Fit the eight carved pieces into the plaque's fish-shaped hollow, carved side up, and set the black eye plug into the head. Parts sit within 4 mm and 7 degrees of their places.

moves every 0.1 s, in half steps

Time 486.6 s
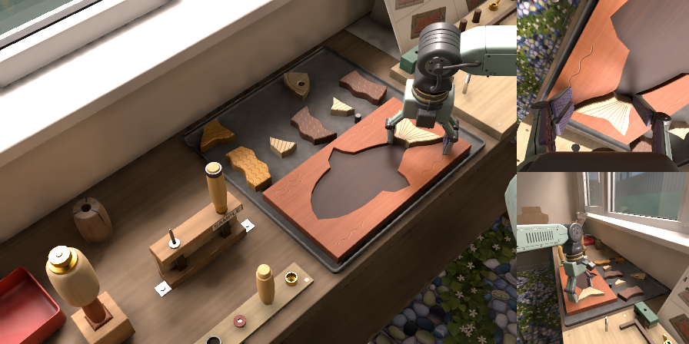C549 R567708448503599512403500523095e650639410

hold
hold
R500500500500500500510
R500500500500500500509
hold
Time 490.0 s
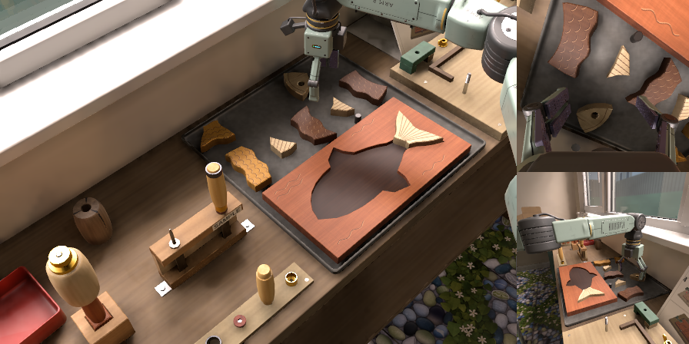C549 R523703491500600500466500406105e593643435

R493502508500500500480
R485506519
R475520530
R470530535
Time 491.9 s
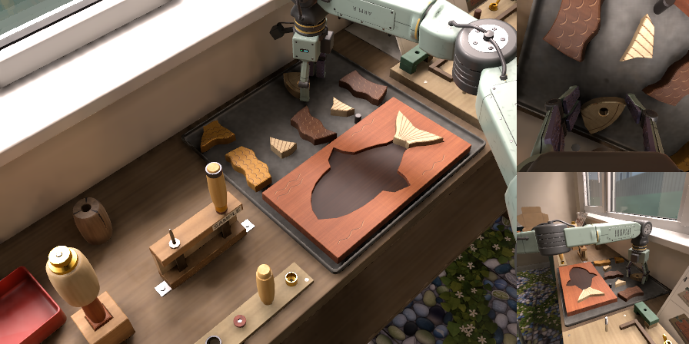C549 R517711498500600500466500406075e582649436

R500494500500500500494
R500480500
R503470488501492502500
R512466465500478500500
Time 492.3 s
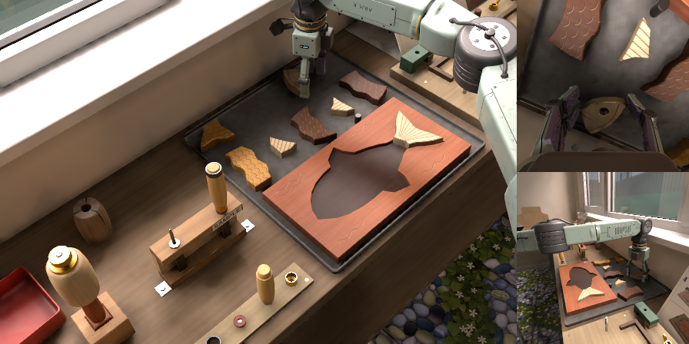C549 R517707497500600500468500405075e583647436

R516470446500460500500
R512478432498442501500
R505486429498430501500
R502488430497426499500
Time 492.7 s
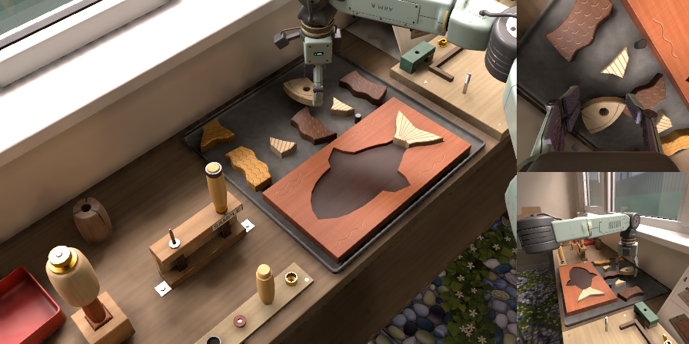C549 R519703484500600501506501400075e596643435

R498490432497426499500
R496490433497424499500
R497490435497424499500
R495492436498424501500
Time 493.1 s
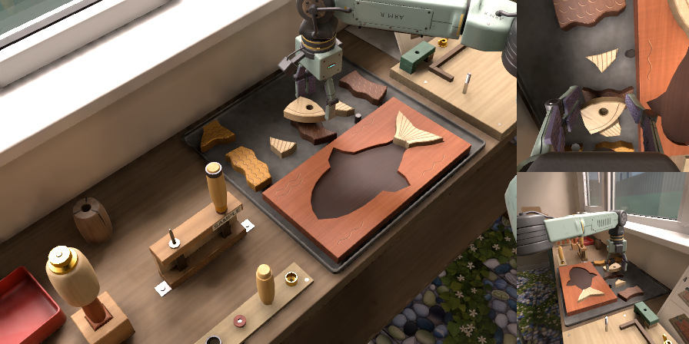C549 R519700470500600500557500418075e601642434

R494492438498426501500
R494492436500424500500
R494492438499426498500
R494494438499424498500
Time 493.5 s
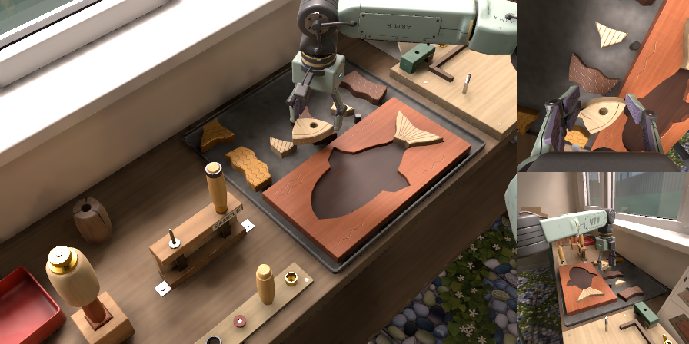C549 R518699457500600501591500459075e605642433

R493494439497424499500
R493496439498426501500
R491496440498426501500
R492496442500426500500
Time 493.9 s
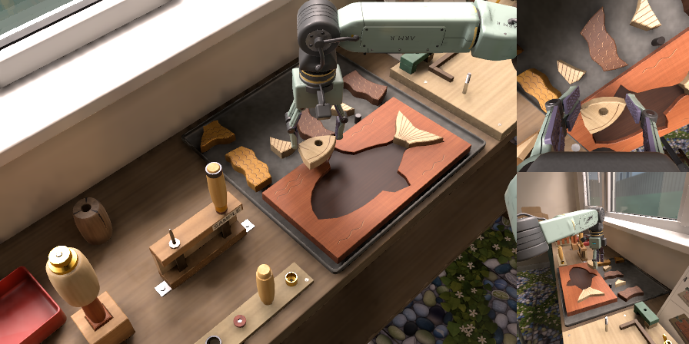C549 R516698445500600500599500513075e606643434

R492496442500426500500
R492496442499426498500
R492498442497426499500
R490500443498426501500
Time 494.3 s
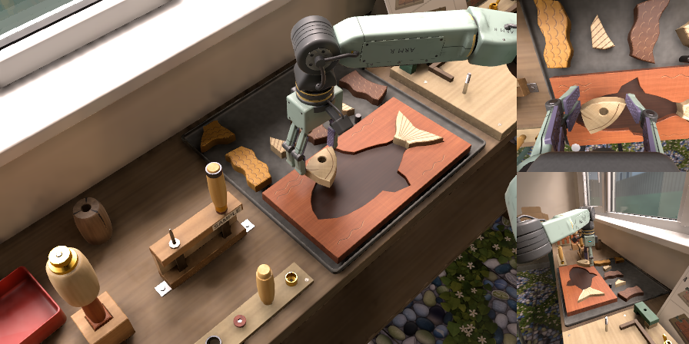C549 R514697432500600500578500563075e604644434

R490502443500426500500
R490504443500424500500
R492510446499430498500
R492518451497436499500
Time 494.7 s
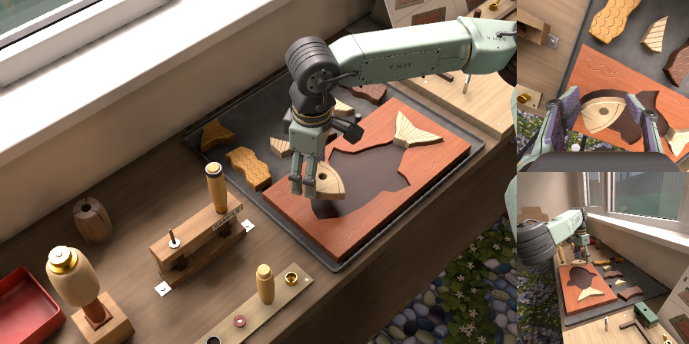C549 R512698420500600500534500594075e600647435

R494524465500454500500
R497528484500478500500
R500524496
R500512500
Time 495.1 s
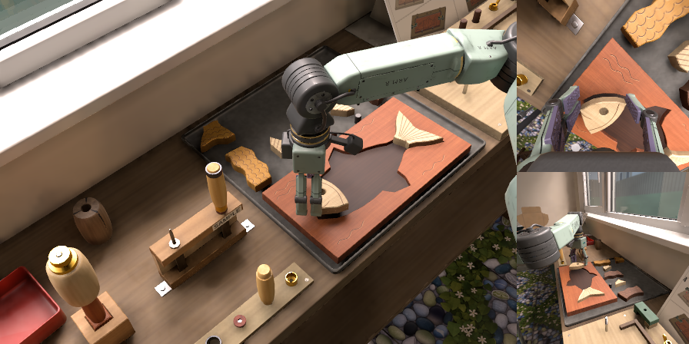C549 R511703416500600500513500599075e598651436

R500504500
hold
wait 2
R500500500
R500504500500502500500
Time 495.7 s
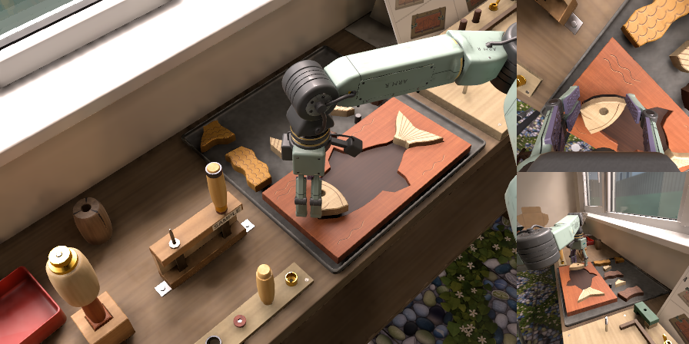C549 R511704415500600500514500599075e599651436

R500508500
R500510500
R500508500
R500508500
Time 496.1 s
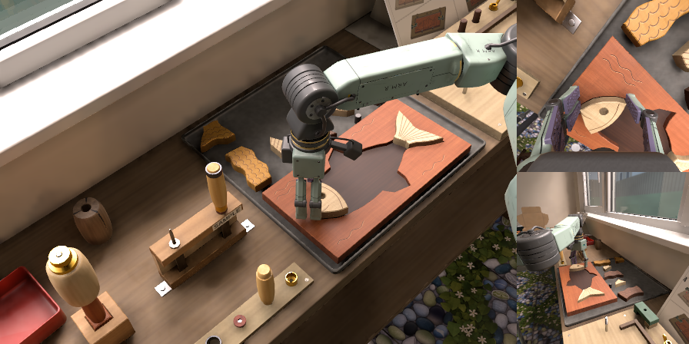C549 R511706416500600500515500599075e599652436

R500508500
R500508500
R500506500
R500504500
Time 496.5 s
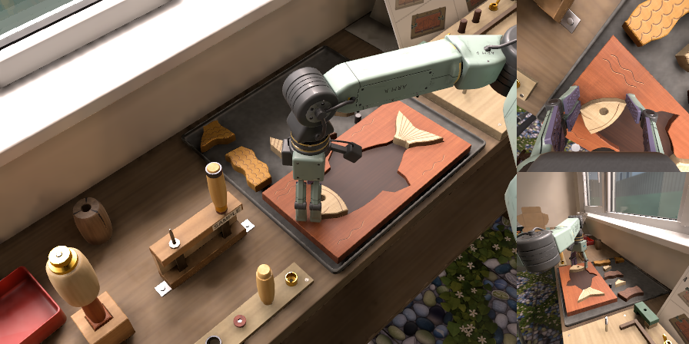C549 R511707415500600500515500599075e599653436

R500502500
hold
hold
R500500500500500500510
hold
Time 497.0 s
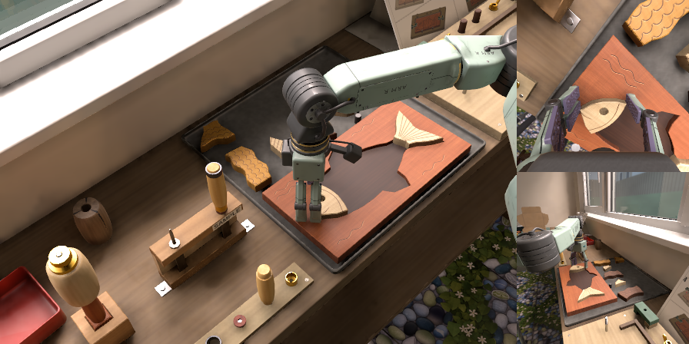C549 R511708415500600500515500599078e599653436

hold
hold
hold
R500496500
R501488502
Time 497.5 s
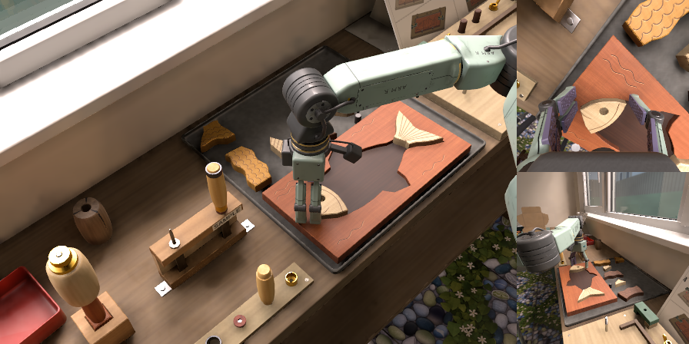C549 R511707415500600500515500599085e599653436

R499478503501500502500
R489468510507504510500
R475460521518510523500
R462456536529514537500
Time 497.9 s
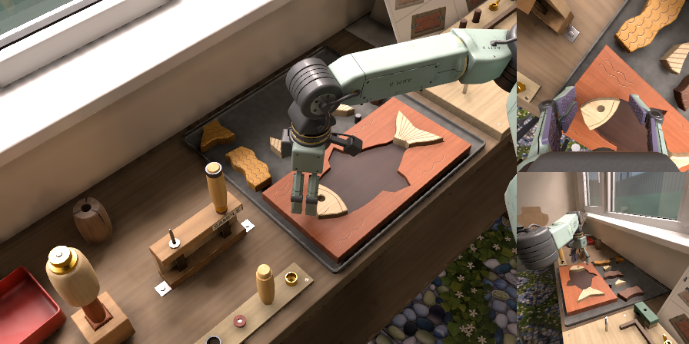C549 R509701418493600506518495598085e600650436

R451456546536518547500
R441462557537520553500e531510496
R433468564533522555500e520526499
R423480571523524547500e494534505
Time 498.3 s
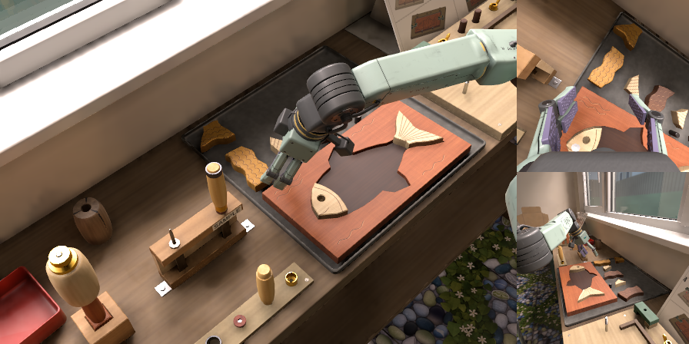C549 R497693429462586533537481591085e606650435

R415488577509528536500
R413500582491528518500
R419510580471528494500
R429516568460526477500
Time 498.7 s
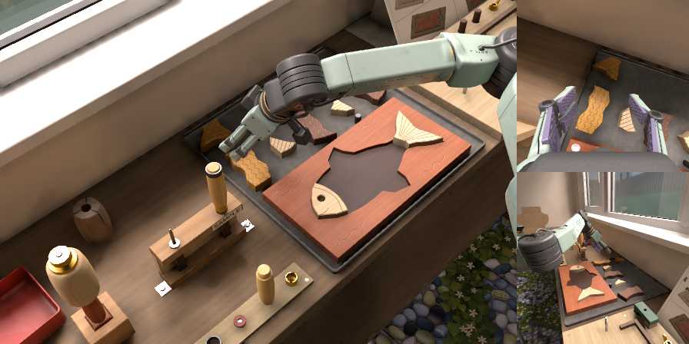C549 R480693446460584537556491582085e593654437

R439520554457522467500
R449524547458520465500
R457528539461516466500
R466532530468514471500
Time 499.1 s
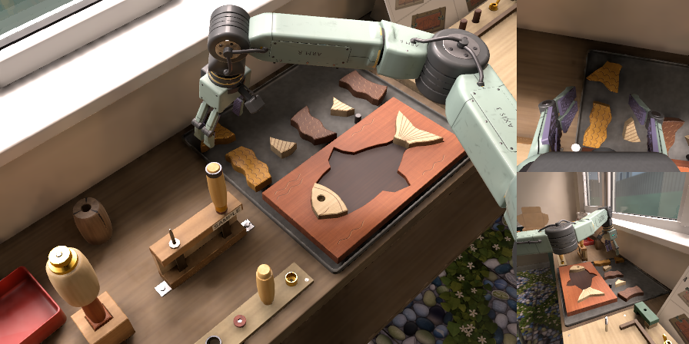C549 R469697457486598513567500575085e566651433

R480532514483508484500
R491530504495502494500
R499520503
hold
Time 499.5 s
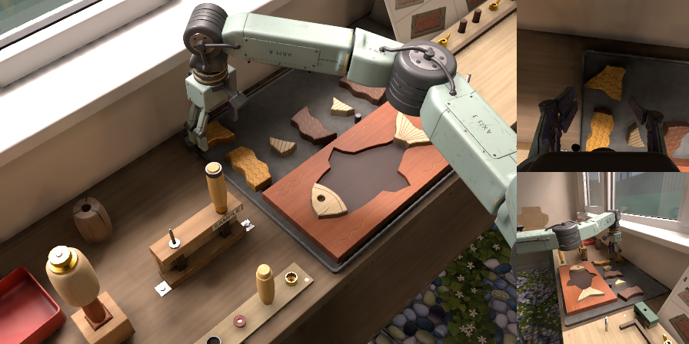C549 R466703459494600505569501572085e556653430

hold
hold
R498508501500500500497
R496518502
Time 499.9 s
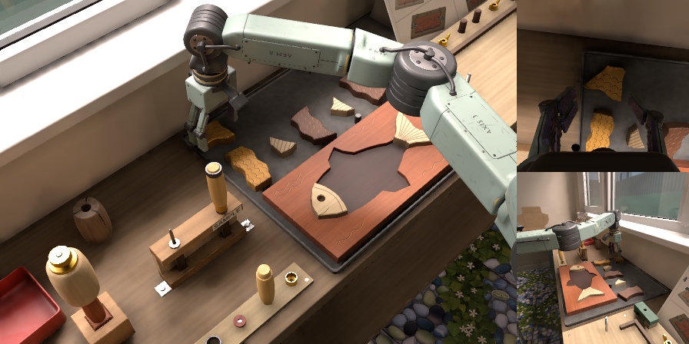C549 R466703459493600506569500572085e556654431

R496526502
R495528504
R496526502
R498522501502500499500
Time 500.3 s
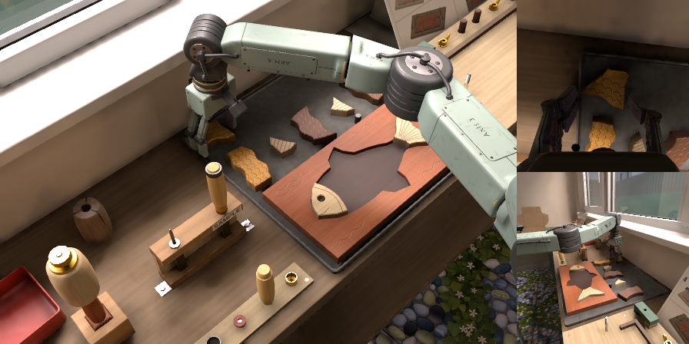C549 R465709459494600506569500573082e555656430

hold
hold
R500500500
hold
R500500500500500500486
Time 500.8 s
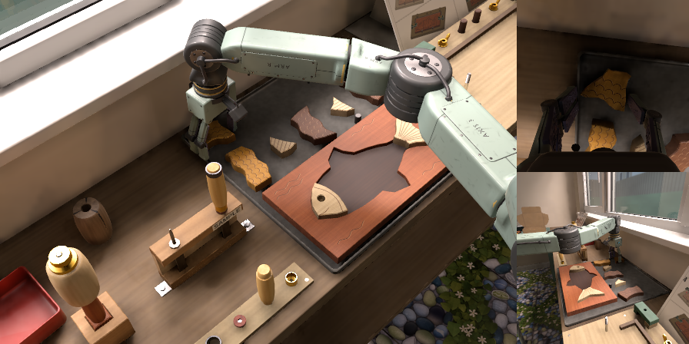C549 R465710460494600506569499572082e555657430

hold
hold
hold
hold
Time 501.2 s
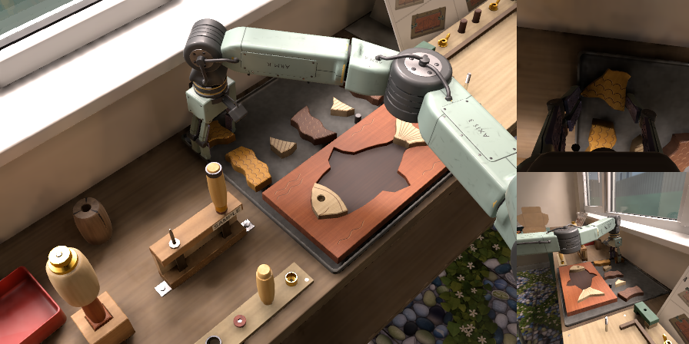C549 R465710460494600506569499572072e555657430

hold
R500498500500500500494
R500490500
R504476498500502500500
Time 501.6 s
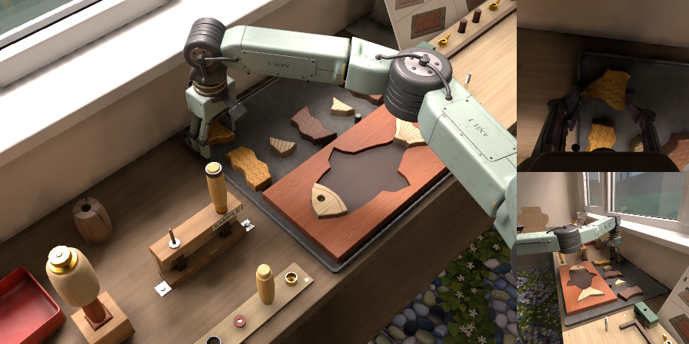C549 R465709459494600506569500572072e555656430

R522460494500508500500e521488507
R543450488498516501500
R572456483497530499500
R597464480497540499500
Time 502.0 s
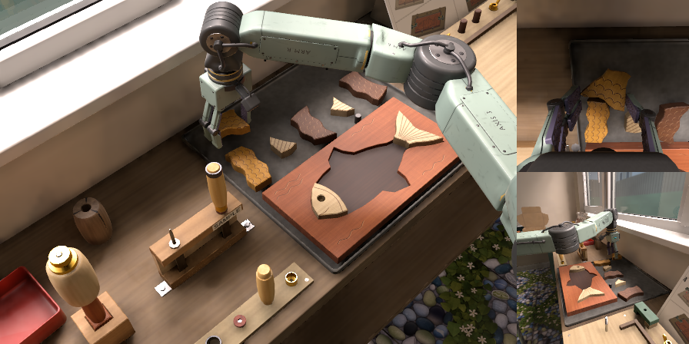C549 R476700456495600507580500561072e564653433

R611474477497546499500
R613480476496548497500
R615488475496548497500
R613490476496548497500
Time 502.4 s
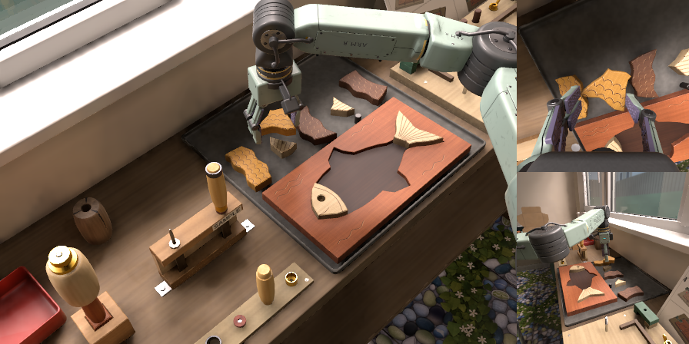C549 R499696452497600508595500531072e587651437

R613492476497548499500e606484493
R615494475497548499500e608468483
R617498475498550496500
R617500476498550496500
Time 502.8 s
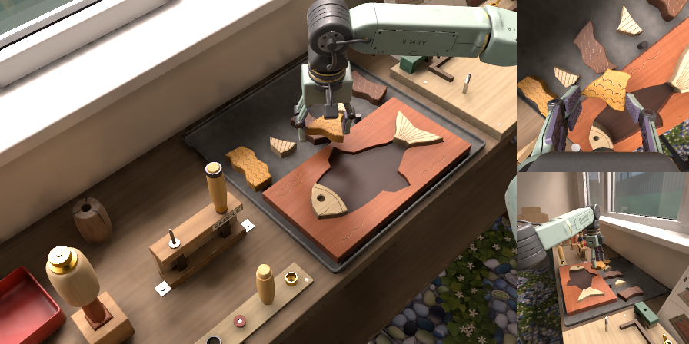C549 R523695446500600509600500496072e609647434

R616504477499550498500
R609506478499546498500
R595512481499542498500
R579518484499534498500
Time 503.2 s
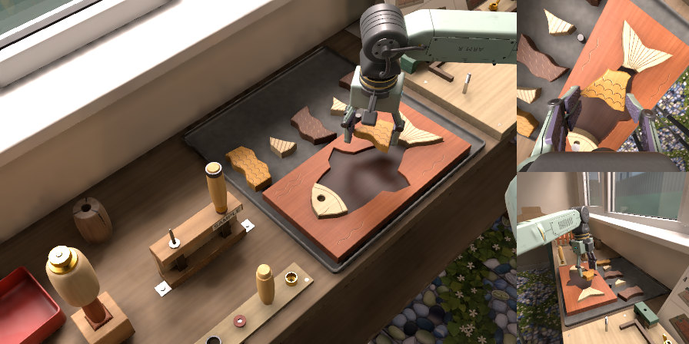C549 R544697442503600509594500465072e630646426

R549524492499520498500
R519524498500508500500
R503518501
hold
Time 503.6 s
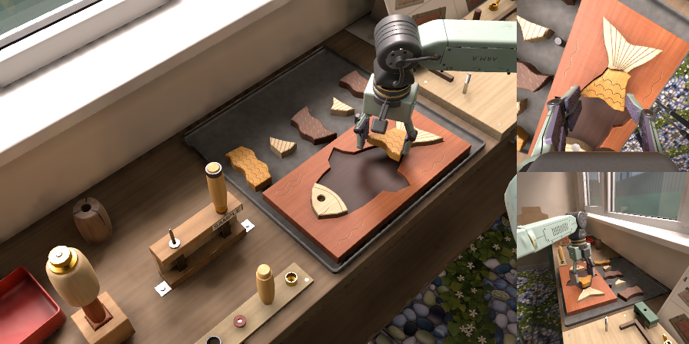C549 R549701441503600508592500460072e636648423

hold
R500500500
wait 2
R500502500499500498500
R499506498
R499508498499498498500
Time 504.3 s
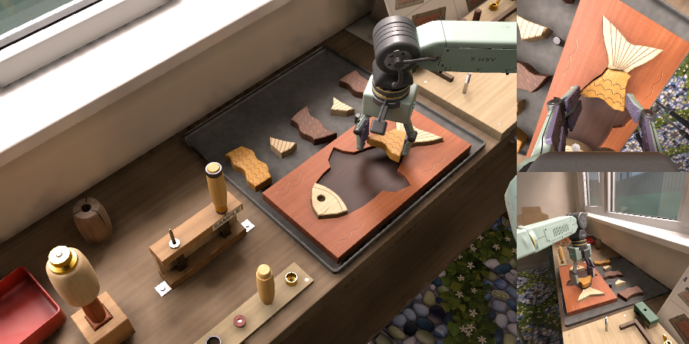C549 R549702441504600508592499460072e635648423

R499510498
R500510500
R500510500
R500510500
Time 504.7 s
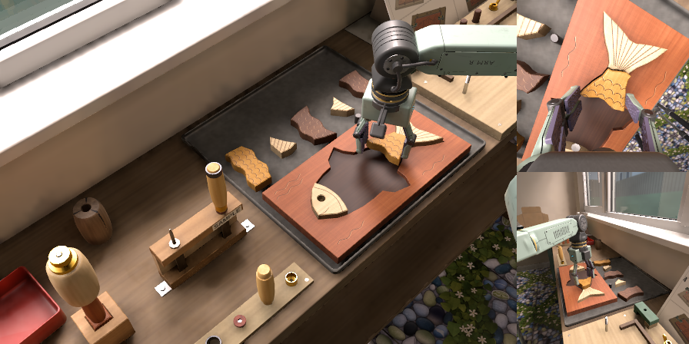C549 R548704441504600508592499461072e635649424

R500510500
R500510500
R500508500
R500508500
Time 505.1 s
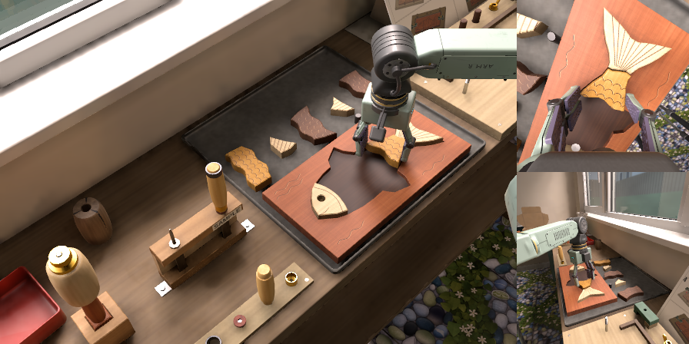C549 R548706441504600508592499461072e635650424

R500510500
R500508500
R500506500
hold
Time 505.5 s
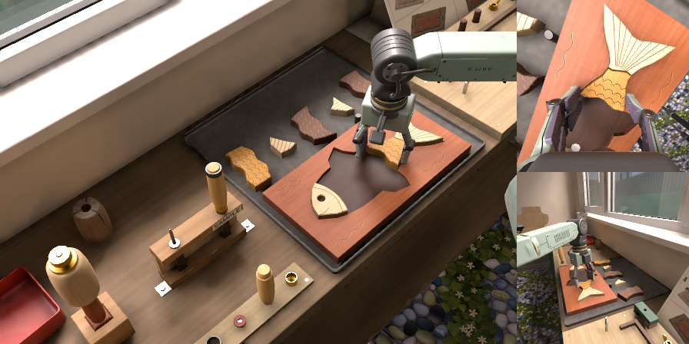C549 R548707441504600508592499461072e635651424

hold
hold
R501500502500500500510
hold
hold
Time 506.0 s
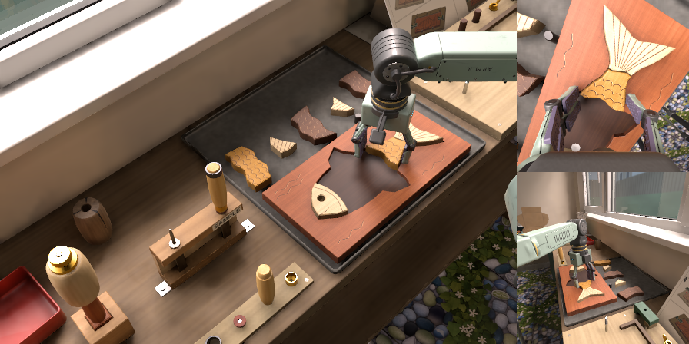C549 R549707441504600508592499461080e635651424

hold
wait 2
R500498500
R499496498
R499488498
